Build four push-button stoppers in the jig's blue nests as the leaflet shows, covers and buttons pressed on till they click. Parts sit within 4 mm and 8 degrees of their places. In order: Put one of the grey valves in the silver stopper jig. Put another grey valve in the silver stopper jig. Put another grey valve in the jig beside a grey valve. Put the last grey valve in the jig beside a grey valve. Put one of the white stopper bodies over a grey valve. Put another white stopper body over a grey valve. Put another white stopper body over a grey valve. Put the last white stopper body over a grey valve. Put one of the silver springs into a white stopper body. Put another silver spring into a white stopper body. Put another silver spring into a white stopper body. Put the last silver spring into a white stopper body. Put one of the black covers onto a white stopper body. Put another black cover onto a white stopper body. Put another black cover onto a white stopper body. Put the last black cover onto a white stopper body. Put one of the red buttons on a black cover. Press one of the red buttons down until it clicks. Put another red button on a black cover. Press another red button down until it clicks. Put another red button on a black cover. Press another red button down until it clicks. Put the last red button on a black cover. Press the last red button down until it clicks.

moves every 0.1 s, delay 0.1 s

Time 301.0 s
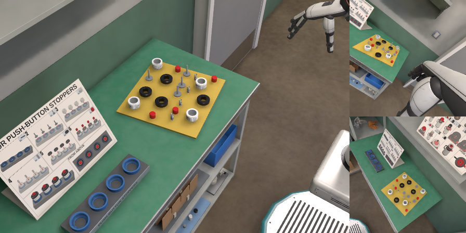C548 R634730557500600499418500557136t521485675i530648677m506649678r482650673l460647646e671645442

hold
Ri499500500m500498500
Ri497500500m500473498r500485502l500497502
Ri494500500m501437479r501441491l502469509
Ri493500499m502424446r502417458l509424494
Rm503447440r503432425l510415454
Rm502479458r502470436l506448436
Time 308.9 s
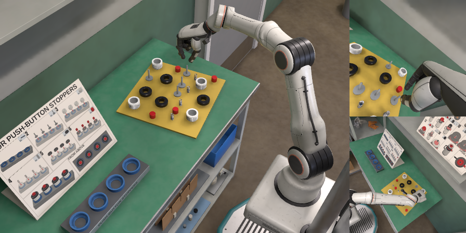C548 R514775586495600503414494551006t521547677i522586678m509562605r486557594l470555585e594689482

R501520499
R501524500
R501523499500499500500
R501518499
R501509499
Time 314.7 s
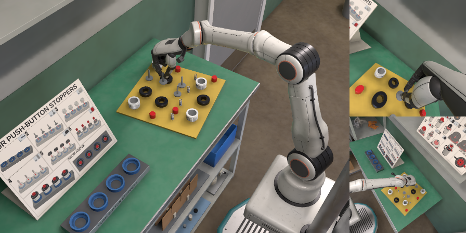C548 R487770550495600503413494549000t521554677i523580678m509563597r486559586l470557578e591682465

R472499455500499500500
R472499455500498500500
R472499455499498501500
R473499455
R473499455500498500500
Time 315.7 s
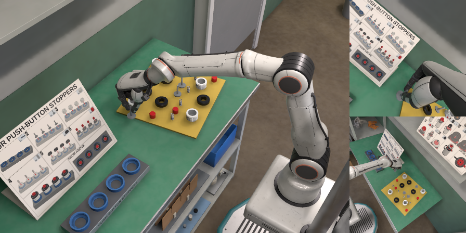C548 R457770499495600503411494545000t521554677i523580678m509563597r486559586l470557578e585680451

R479499451500498501500
R481498452
R482499451499498500500
R482499451499498500500
R483499450
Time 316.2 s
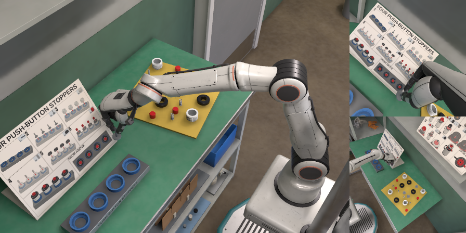C548 R446771472495600502410494543000t521554677i523580678m509563597r486559586l470557578e581681445

R485498450
R486499450500498500500
R487499449
R487499450499498501500
R487499449
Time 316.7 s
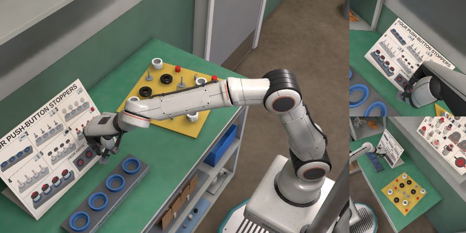C548 R437770444495600503409494541000t521554677i523580678m509563597r486559586l470557578e575684438

R487499450499499500500
R486499449
R486499450500498500500
R487500450
R487501450
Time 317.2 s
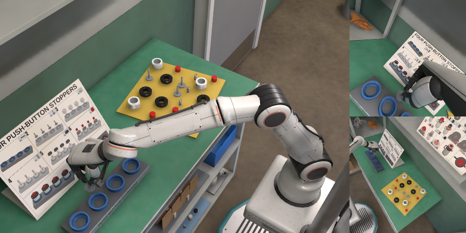C548 R429771416495600503408494539000t521554677i523580678m509563597r486559586l470557578e566690429

R487504452
R488507457499499501500
R492510470
R497511484
R500507494
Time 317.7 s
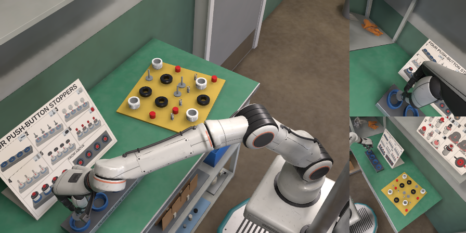C548 R424775394495600503408494538000t521554677i523580678m509563597r486559586l470557578e557699419

hold
hold
hold
R501499501
hold
R501499502
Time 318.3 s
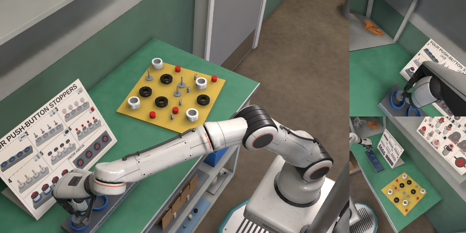C548 R423776393494600502408494538000t521554677i523580678m509563597r486559586l470557578e557699418

hold
hold
hold
R503501500501500500500
R504504500
R504509500
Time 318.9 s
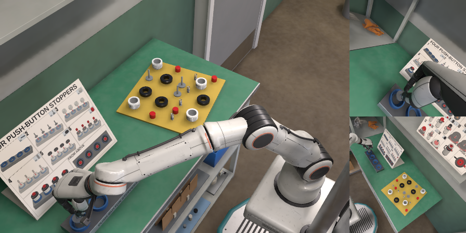C548 R424777394495600503408494538000t521554677i523580678m509563597r486559586l470557578e557699418

R502512501
R501511501
R501508501
R501504500
hold
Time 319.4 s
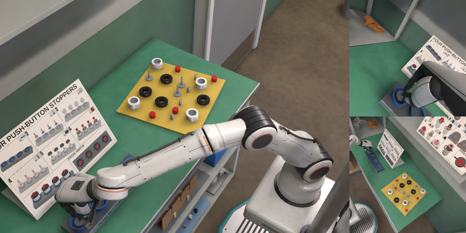C548 R424783394495600503408494538000t521554677i523580678m509563597r486559586l470557578e557700418

hold
hold
Rt500502499i500498499
Rt499500500i500500501
Rt500499500i500501500
Rt500498500i500502500
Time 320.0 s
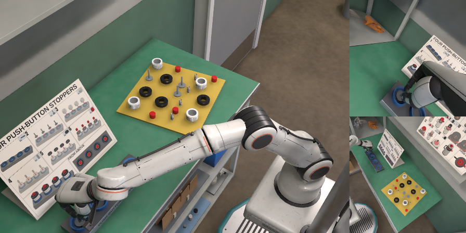C548 R424783394495600503408494538000t521553677i523581679m509563597r486559586l470557578e556700418

Rt501498500i500502499
Rt500497500i499503500
Rt500494500i499506500m500500503r500499503l500499502
Ri499505500m500499505r500500503l500498503
Rm500498505r500500503l501498504
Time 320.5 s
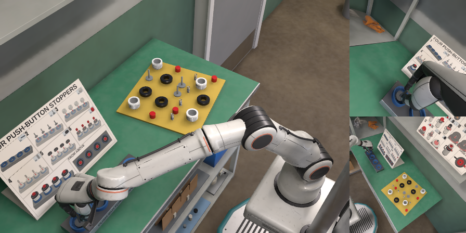C548 R424783394495600503408494538004t521548677i522584678m509563599r486558588l469556580e556700418

Rm500499504r500500503l501500502
R502493501m500500503r499500503l501500502
R502485502r499500503l500500502
R505481513r500499502l500500502
R509485531500501500500r500499502
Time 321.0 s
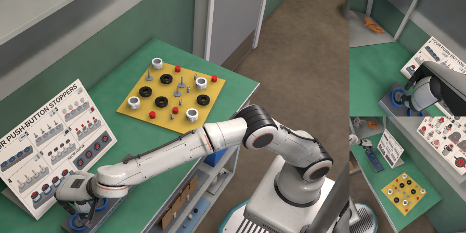C548 R424779395494600503408494538007t521546677i522587678m509562605r486558592l470555584e557699418

R513490545
R515495550500501500500
R515497551
R515498552500502499500
R515498552
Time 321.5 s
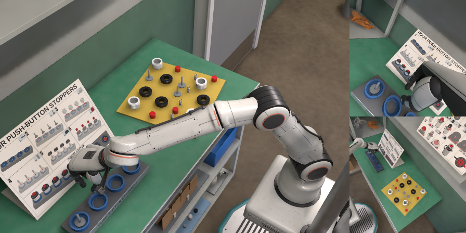C548 R431776420494600503408494539007t521546677i522587678m509562605r486557594l470555585e565690428

R515498552500502500500
R515498552500502500500
R515498552500502500500
R515499552501502500500
R515499552501502500500
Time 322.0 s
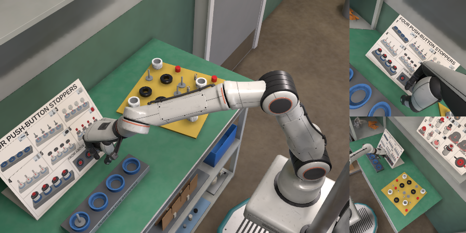C548 R438776449495600502410494542007t521546677i522587678m509562605r486557594l470555585e573685437

R515499551501502500500
R515498552500503500500
R515498551
R515499552501502500500
R515499551501503500500
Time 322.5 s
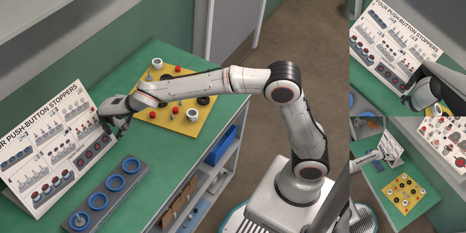C548 R445776477495600502411494546007t521546677i522587678m509562605r486557594l470555585e577683445

R515498551
R516498552501502500500
R516498552501502500500
R515499552500503500500
R515499552
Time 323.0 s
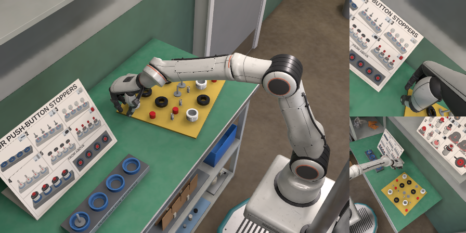C548 R452776506495600503413494549007t521546677i522587678m509562605r486557594l470555585e579683453

R515499552501502500500
R515498552501503501500
R515499551
R515499552501502500500
R515499552501502500500
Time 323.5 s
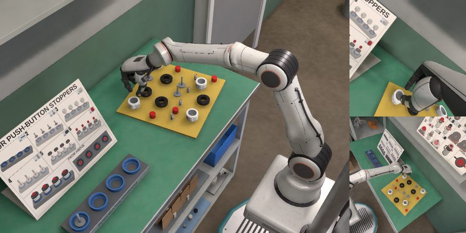C548 R459776534495600502415494552007t521546677i522587678m509562605r486557594l470555585e577687463

R515498551501502500500
R515499551
R515500551501502501500
R515501550
R514501547
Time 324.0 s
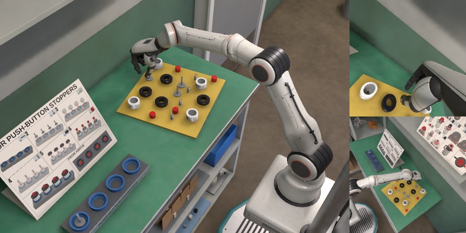C548 R466776563495600503417495555007t521546677i522587678m509562605r486557594l470555585e575693476

R511503539501501500500
R508506526
R504505513
R502502504
hold
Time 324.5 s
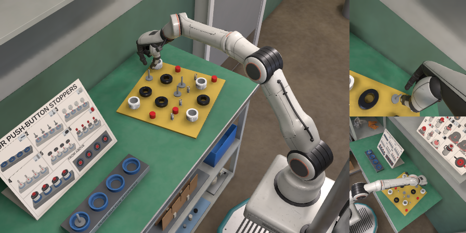C548 R470778578495600503417495555007t521546677i522587678m509562605r486557594l470555585e573701486

hold
hold
hold
hold
R500498498
hold
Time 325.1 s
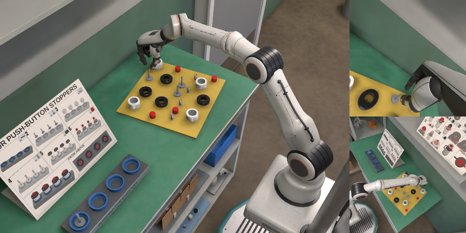C548 R470779578495600504417494556007t521546677i522587678m509562605r486557594l470555585e573701486

R501499498
hold
hold
R500509500
R500519500
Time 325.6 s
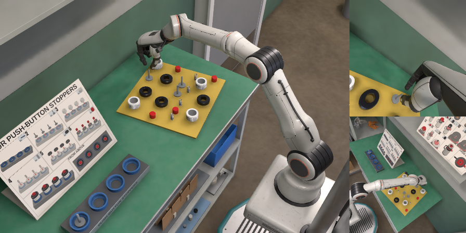C548 R470779578495600504417494556007t521546677i522587678m509562605r486557594l470555585e573701486

R500523500499500500500
R500518499
R501510499
R501502499
hold
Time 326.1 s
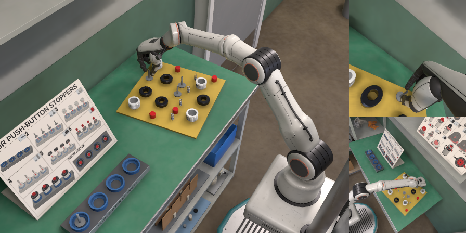C548 R470788578495600503417495556007t521546677i522587678m509562605r486557594l470555585e572703487

hold
Rt500504500i500497500
Rt500506500i501495500
Rt500506500
Rt500506500i501495500
Rt500505500i500495500
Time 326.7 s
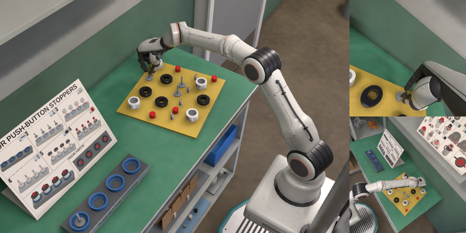C548 R470788578495600503417495556000t521551677i523583678m509562605r486557594l470555585e572703487

Rt500505500i500495500
Rt500503499i500498499r500500499
Rt500504498i500497498m500500497r500500496l501501497
Rm500500495l501501496
R501498500t500506499i501494499r500500496
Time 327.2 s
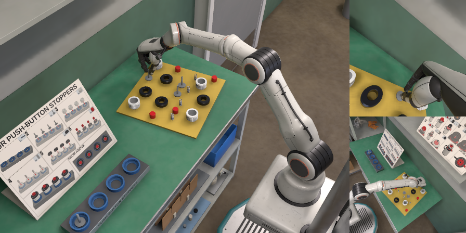C548 R470788578495600503417495556000t521554677i523580678m509562604r486557592l470556584e572703487

R501495500m500500496r500501496l500501497
R501487499
R500478497
R498470488t501505498m500500498r500501499l501500499
R495467476
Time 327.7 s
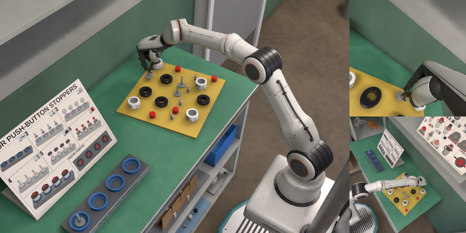C548 R470783577495600503417494556000t521555677i523580679m509562598r486558587l469557579e572702486

R493471463
R491480454
R489489450
R489494449
R489497447
